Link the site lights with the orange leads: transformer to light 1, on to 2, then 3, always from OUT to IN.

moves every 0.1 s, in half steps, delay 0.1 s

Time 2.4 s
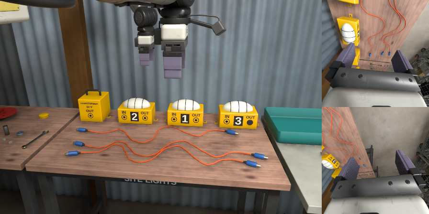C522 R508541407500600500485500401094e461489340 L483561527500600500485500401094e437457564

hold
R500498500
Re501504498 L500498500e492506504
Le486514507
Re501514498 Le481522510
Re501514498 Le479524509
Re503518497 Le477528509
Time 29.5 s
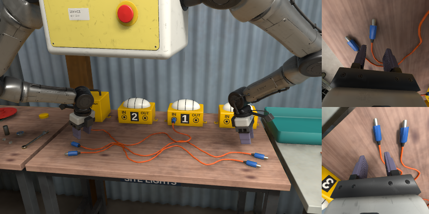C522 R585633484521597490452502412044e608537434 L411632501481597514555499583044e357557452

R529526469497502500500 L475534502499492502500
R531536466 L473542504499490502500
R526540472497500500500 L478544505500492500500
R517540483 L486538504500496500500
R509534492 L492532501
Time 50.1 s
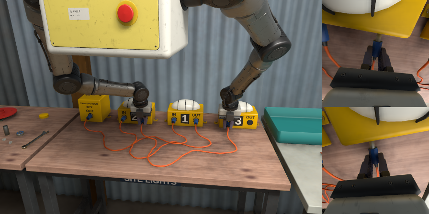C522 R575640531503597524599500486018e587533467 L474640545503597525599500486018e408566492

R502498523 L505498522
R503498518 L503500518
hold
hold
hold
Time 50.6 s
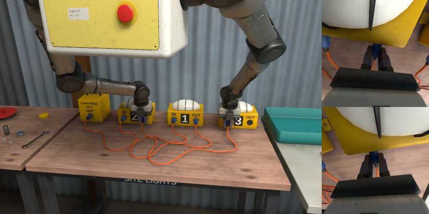C522 R576640534503597523599500486018e584535469 L474640548503597524599501486018e410565494

hold
R501496517503500500500 L505496522501502498500
R505494528504500498500 L505494538504502498500
R506492542506500500500 L508492549507500498500
R507488553506500500500 L509490557
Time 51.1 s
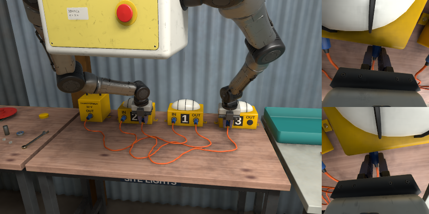C522 R576640534504597524599500486018e583535469 L474640550503597525599500485018e411565495

R508486556507500498500 L509488555507500498500
R508486559510500498500 L509488560
R509484560 L509488560510502498500
hold
hold
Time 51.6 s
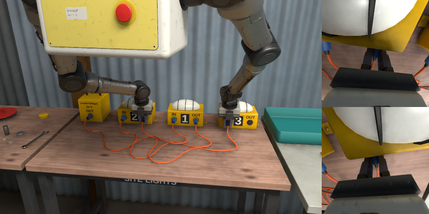C522 R576640535504597523599500486018e581536470 L475640550503597523599501486018e413564497

R506490539506500500500 L508492538507500498500e500496506
R503496518503500500500 L503496518503500497500
R502496504 L502498504
R500496494 L501498493
R499496492503500500500 L501498490
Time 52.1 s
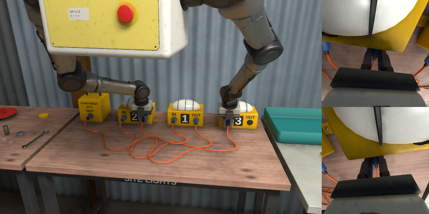C522 R576640535504597523599500486018e583536469 L475640550504597524599500486018e410565495

hold
hold
hold
R500498497502500501515 L500498494500500500515
R500498500 L501498498
R502498501
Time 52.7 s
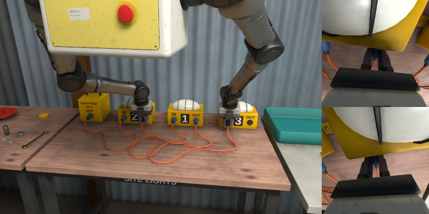C522 R576640535503597523599500485018e583536469 L475640550504597524599500486018e411565495

hold
hold
R501500498501500498500
hold
L499500502
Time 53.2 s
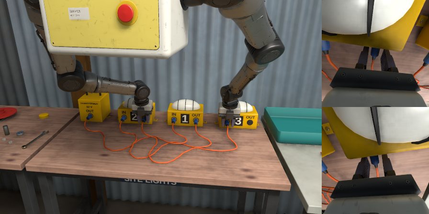C522 R576640535503597524599500485033e583535469 L475640550504597524599500486033e411565495

hold
hold
hold
R500484494500500500511 L500484494500500500511
R497466487 L499466486
R498444472 L496446471
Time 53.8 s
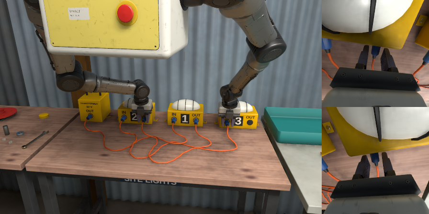C522 R576638535504597524599500485033e584534469 L474637549504597524599500486033e410565495

R495430456 L495430456
R492426444 L492426444
R492430441e567452454 L491430443
R494446451e552468457 L493446452
R494462466e533480470 L496464465
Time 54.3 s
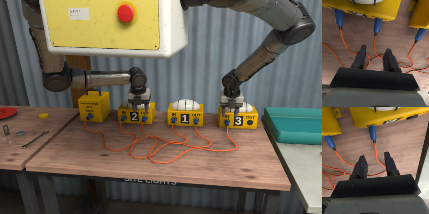C522 R574619521504597524599500485044e603517460 L473619536504597524599500486044e396563492

R497480485 L499482483
hold
R500500500
hold
hold
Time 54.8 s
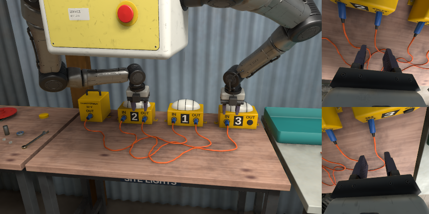C522 R574617519504597524599500485044e605516458 L472617534504597524599500486044e395563492

hold
hold
hold
hold
hold
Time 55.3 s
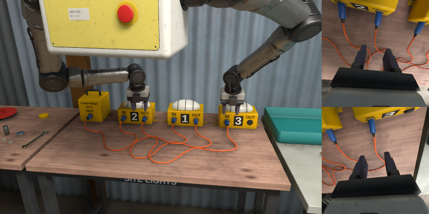C522 R574617519504597524599500485044e605516458 L472617534504597524599500486044e395563492

done
